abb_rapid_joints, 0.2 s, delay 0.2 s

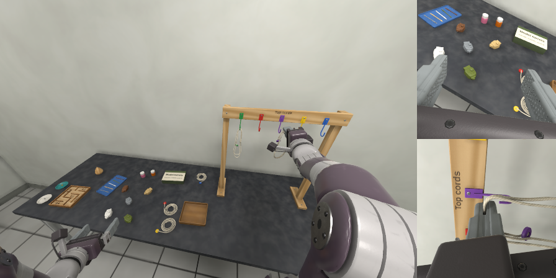R joints 38 -15 19 114 -36 -32 107, 476 -426 543, 94 -34 -1, -10 -24 -97, 2. L joints 52 -10 46 132 -57 -59 -164, 378 338 251, 91 1 -40, 4 -100 7, 94. Torso joints 709. Base. Head -10 31. Camera 29 -16 808, 84 -15 -52, -17 -98 0
T_ROB_R: MoveAbsJ [38.1,-14.6,18.7,113.6,-36.5,-32.2,106.7], vmax, fine, tool0;
T_ROB_R: g_MoveTo 2.1;
T_ROB_L: MoveAbsJ [52.3,-10.3,45.6,131.8,-57.3,-58.7,-164.1], vmax, fine, tool0;
T_ROB_L: g_MoveTo 94.0;
Set_torso [708.6];
Set_base [0.0,0.0,0.0];
Set_head [-10.0,31.0];

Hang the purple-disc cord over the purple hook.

T_ROB_R: MoveAbsJ [35.7,-9.1,18.5,107.8,-31.9,-30.4,106.9], vmax, fine, tool0;
T_ROB_R: g_MoveTo 0.3;
Set_base [-0.1,0.2,0.0];
